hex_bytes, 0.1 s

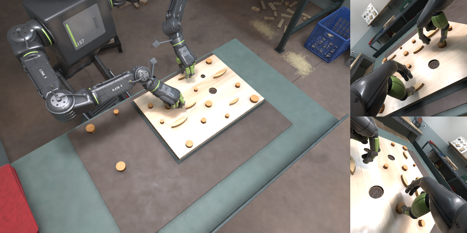R -7 867 581, 9 100 -1, 97 -9 -22, 36, tips 15 22 124, 24 72 125, 6 73 125, -10 40 66, -22 39 59. L 50 860 752, 5 100 -7, -62 9 78, 22, tips 15 -29 124, 23 -65 125, 6 -66 125, -10 -41 59, -22 -40 53. Base. Camera 937, 0 86 51, 100 0 0

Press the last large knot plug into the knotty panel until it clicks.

7737C97D380A80182B96D7FE7DF80580082B7FC8008217FF8008008008008008008007FE84B800800800C498008008008008008008008008008017F9811800800800800800800
